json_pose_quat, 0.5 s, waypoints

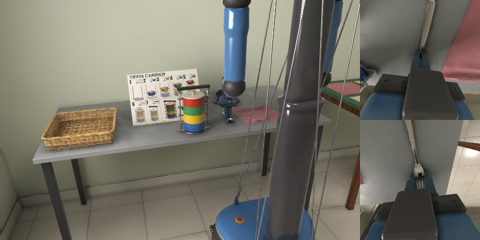R 288 -342 15, 0 1 -100, 8 -100 -1, 24. L 348 135 16, 0 0 -100, -10 -100 0, 6. Base. Camera -1108 702 715, 89 -17 -42, -21 -98 -4
{"right": {"position": [0.288, -0.342, 0.015], "rotation": [0.003, -0.999, -0.038, -0.001], "gripper": 0.024}, "left": {"position": [0.348, 0.135, 0.016], "rotation": [0.001, -0.999, 0.048, 0.001], "gripper": 0.006}, "base": [0.000, 0.000, 0.000]}

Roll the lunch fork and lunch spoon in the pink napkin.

{"right": {"position": [0.293, -0.342, 0.025], "rotation": [0.002, -0.999, -0.040, -0.001], "gripper": 0.000}, "left": {"position": [0.348, 0.134, 0.034], "rotation": [0.001, -0.999, 0.050, 0.000], "gripper": 0.000}}
